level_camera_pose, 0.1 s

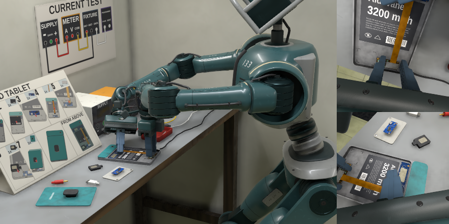R -183 683 1619, 1 68 -73, -98 -15 -15, 0. L -77 687 1613, 0 100 0, 30 0 95, 30. Base. Camera 704, -1 32 95, 100 3 0
R454671655501568427402485485000 L481672653500600500530500595030 B500500500

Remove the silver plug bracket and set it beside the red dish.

R455673655501569428402486485000 L481672653500600500530500595000
